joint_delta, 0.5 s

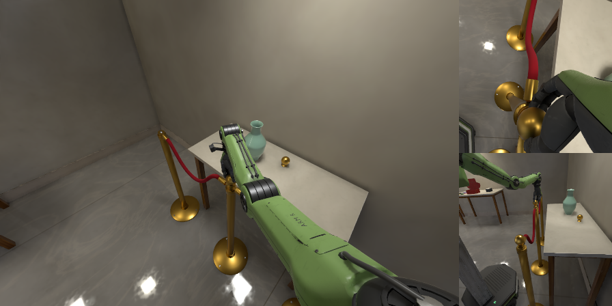R joints 53 1 45 -98 -6, 611 -170 941, -60 -7 -80, 80 7 -60, 43, tips 10 17 124, 25 73 125, 7 76 125, -10 42 56. Torso joints 785. Base. Camera 131 -24 1546, 71 -21 -67, -28 -96 0

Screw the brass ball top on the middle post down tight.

R468518565464817483t516533491i498485496m498481494r500501500 B500500500
